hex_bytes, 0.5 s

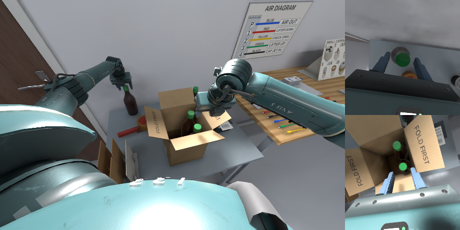R 122 335 334, -8 93 37, 99 2 15, 44. L -307 459 692, -7 92 38, 98 0 18, 64. Base. Head 29 46. Camera 690, 0 72 70, 100 0 0

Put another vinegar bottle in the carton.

80080080080080080097B800802804800800800E01800800800800800
